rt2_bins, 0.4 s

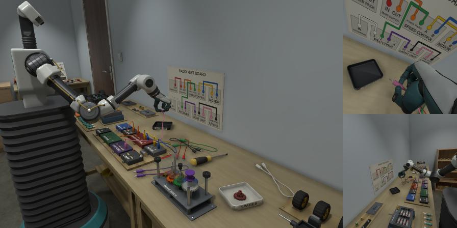R 563 -422 138, 1 16 -99, 98 -19 -2, 0, tips 21 36 106, 18 56 109, 7 46 62, -10 43 55, -22 42 50. Base. Camera -88 -1488 533, 53 79 -31, 83 -56 -3

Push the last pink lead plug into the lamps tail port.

0 120 138 135 105 128 227 253 128 128 128 128 128 128 128 127 129 128 128 129 128 128 128 128 128 128
